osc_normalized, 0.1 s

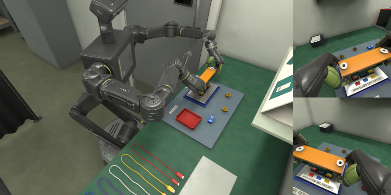R 499 48 108, 16 45 -88, 94 -35 0, 24, tips 15 19 124, 15 71 125, 6 45 62, -10 42 56, -22 41 51. L 556 202 109, -17 -43 -89, -94 35 0, 24, tips 15 -19 124, 15 -70 126, 7 -45 62, -10 -43 56, -22 -42 51. Base. Camera 490 -731 804, -25 65 -72, 95 32 -4

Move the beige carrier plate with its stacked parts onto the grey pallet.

[0.021, -0.009, 0.055, 0.000, 0.000, 0.000, 0.81, 0.000, 0.000, 0.000, 0.000, 0.000, 0.000, 0.000, 0.000, 0.000, 0.000, 0.000, 0.000, 0.000, 0.000, 0.000, 0.016, -0.003, 0.059, 0.000, 0.000, 0.000, 0.81, 0.000, 0.000, 0.000, 0.000, 0.000, 0.000, 0.000, 0.000, 0.000, 0.000, 0.000, 0.000, 0.000, 0.000, 0.000, 0.000, 0.000, 0.000]
